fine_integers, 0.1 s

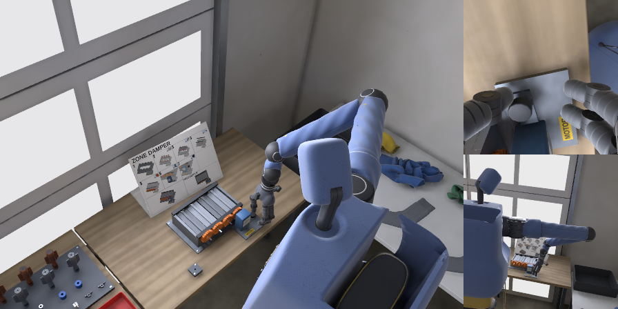R 475 -405 41, 1 17 -99, -93 36 5, 53, tips 0 -42 177, 15 34 178, -15 34 178. Base. Camera -164 689 1736, 42 -55 -72, -76 -64 5
47508,-40452,4065,-17069,25022,2065,5323,0,-4166,17742,1517,3394,17772,-1517,3420,17808,0,0,0

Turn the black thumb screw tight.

46217,-40539,4098,-17074,25048,2037,4817,0,-3685,17643,1517,3428,17761,-1517,3452,17784,-7,12,3
